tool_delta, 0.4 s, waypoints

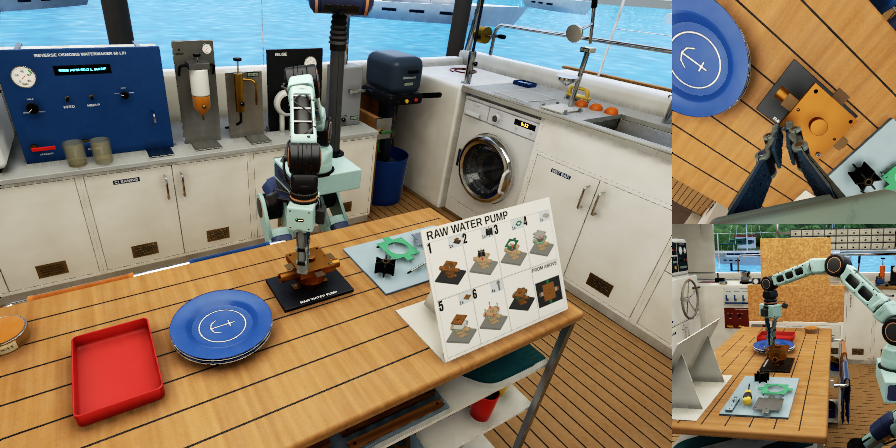R -52 631 883, 0 100 -1, 13 1 99, 8. Base. Camera 745, 2 50 87, 100 -5 0

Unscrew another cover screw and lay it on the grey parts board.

R502500499500500390492 B500500500
